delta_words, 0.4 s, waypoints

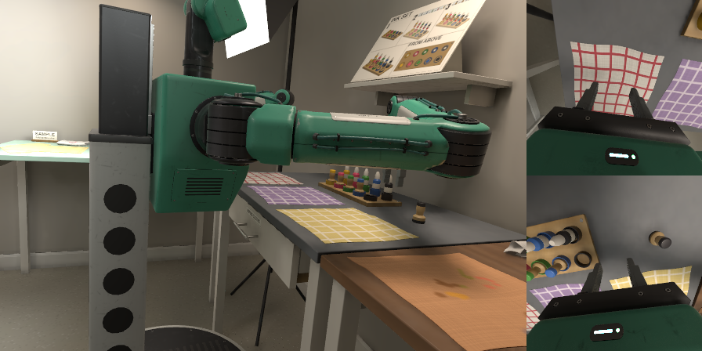R 394 147 970, 0 100 1, 33 1 -95, 46. L 78 121 1392, 0 100 -1, 32 -1 -95, 59. Base. Camera 1040, 1 17 99, 100 -8 0

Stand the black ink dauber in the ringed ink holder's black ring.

R right 36 down 12 near 70 open 3 L right 0
